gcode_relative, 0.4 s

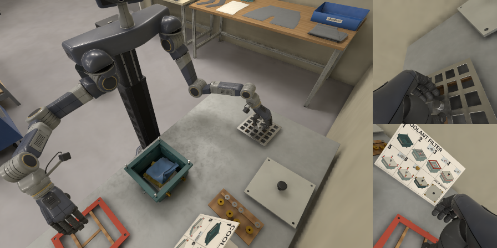R 430 -599 240, 9 0 -100, 100 1 9, 55, tips 15 12 124, 21 82 125, 4 82 125, -13 82 121, -28 84 109. L 638 318 35, 0 0 -100, -96 -26 0, 33, tips 15 -23 124, 21 -71 125, 4 -71 125, -13 -72 121, -27 -74 109. Base. Camera 850 -464 916, -47 44 -76, 73 68 -5

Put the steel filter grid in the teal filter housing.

T1 G91 G1 X0.0 Y0.0 Z0.0 A0.0 B0.0 C0.0 S54.9
T2 G91 G1 X0.1 Y-0.1 Z-1.2 A0.0 B0.0 C0.0 S28.2
T2 M100 (thumb) -0.2 -4.4 0.2
T2 M100 (index) 0.0 3.5 -0.1
T2 M100 (middle) 0.0 3.5 0.0
T2 M100 (ring) 0.0 3.7 0.0
T2 M100 (little) -0.1 3.8 0.0
